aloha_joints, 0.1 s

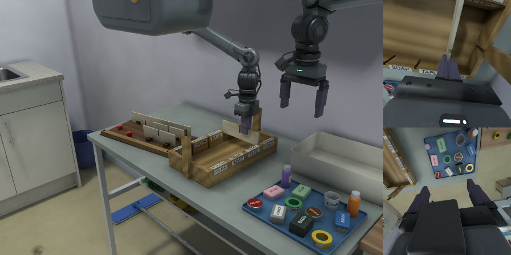R joints 70 72 -90 143 -83 -18 160, 260 -293 337, 0 0 -100, 0 -100 0, 94. L joints 60 8 -104 64 -61 -19 54, 439 36 108, 0 0 -100, 100 -2 0, 5. Torso joints 664. Base. Camera -539 -743 666, 61 69 -40, 74 -67 -3
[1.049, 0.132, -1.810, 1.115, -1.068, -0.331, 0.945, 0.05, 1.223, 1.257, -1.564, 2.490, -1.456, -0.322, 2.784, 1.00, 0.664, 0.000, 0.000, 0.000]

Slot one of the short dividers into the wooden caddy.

[1.010, 0.100, -1.829, 1.027, -1.016, -0.318, 0.894, 0.00, 1.224, 1.258, -1.564, 2.491, -1.456, -0.322, 2.784, 1.00, 0.664, 0.000, 0.000, 0.000]
